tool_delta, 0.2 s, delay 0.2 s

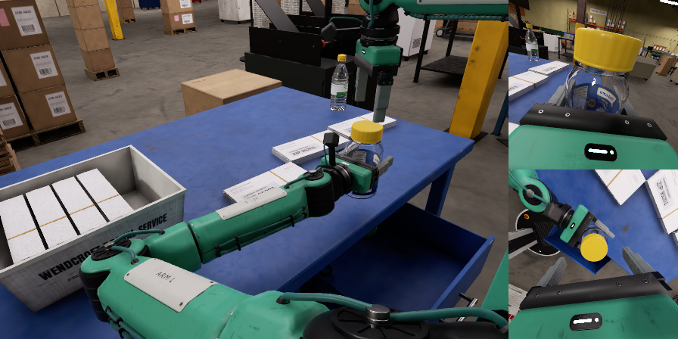R 224 249 657, -1 100 0, -3 0 100, 110. L 251 383 681, 72 1 69, 69 0 -72, 77. Camera 1392, -3 51 86, 100 5 0

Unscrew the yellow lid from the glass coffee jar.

R499500533500500500472 L501500500500500500490
